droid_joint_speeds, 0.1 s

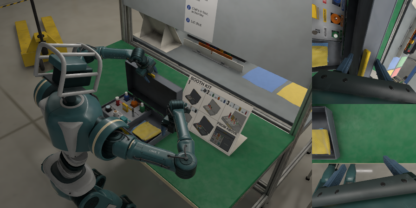R joints 84 72 -76 123 -87 97 41, 368 -297 991, 0 1 -100, 18 -98 -1, 110. L joints 100 22 -87 86 -107 84 -27, 584 63 1078, 48 -1 -87, 87 -3 48, 63. Torso joints 392. Base. Camera -455 -930 2094, 56 52 -65, 68 -73 1

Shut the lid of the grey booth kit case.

[0.00, 0.00, 0.00, -0.01, 0.00, 0.00, 0.00, 0.00, 0.03, 0.15, 0.00, 0.45, -0.04, 0.10, 0.28, 0.45, 0.000, 0.000, 0.000, 0.00]
